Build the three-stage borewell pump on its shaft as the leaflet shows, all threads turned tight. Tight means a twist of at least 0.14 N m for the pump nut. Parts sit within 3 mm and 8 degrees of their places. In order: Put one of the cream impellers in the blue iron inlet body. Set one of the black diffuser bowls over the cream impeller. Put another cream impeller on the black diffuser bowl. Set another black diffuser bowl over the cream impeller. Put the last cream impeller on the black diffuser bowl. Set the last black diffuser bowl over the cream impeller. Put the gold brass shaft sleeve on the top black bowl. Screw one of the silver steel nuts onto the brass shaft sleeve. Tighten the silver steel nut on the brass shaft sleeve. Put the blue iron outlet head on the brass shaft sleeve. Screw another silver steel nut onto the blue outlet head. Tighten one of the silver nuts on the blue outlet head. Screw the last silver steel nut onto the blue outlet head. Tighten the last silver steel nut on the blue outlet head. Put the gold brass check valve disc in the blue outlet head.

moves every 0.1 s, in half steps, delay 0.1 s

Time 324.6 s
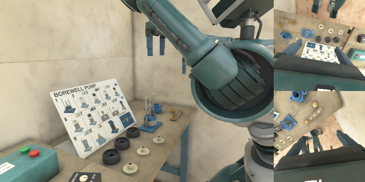C513 R582540510494600494583508555110e657501496 L521507434500600499447499415110e502465363

R489562502494526501500e497554516
R484560497494522499500e490552518
R477558493495520497500e483548521
R471556490497518497500e477542522
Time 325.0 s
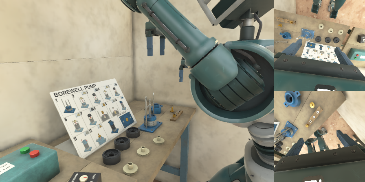C513 R580551510493599490591510541110e656510499 L521507434500600499447499415110e502465363

R468552487499516496500e475538523
R466546485501512496500e469530520
R465542482503510497500
R467538483503510497500
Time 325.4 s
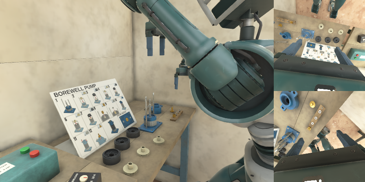C513 R574562507495599490595508530110e650518504 L521507434500600499447499415110e502465363

R469532483505508495500e466516517 Le500500500
R470526486507506495500e466508517
R470522487509506496500e466500515 Le502498500
R476520489509506496500e470500514
